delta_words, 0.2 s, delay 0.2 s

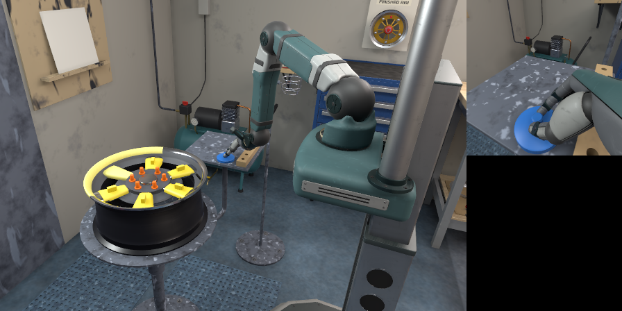R -11 669 1299, -65 75 14, 22 1 98, 5, tips 15 31 124, 16 59 125, 6 43 73. Base. Camera 698, 1 46 89, 100 -2 0

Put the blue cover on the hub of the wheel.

R left 11 up 37 near 10 ccw 2 close 5t501512496i502488496m501500496 B500500500
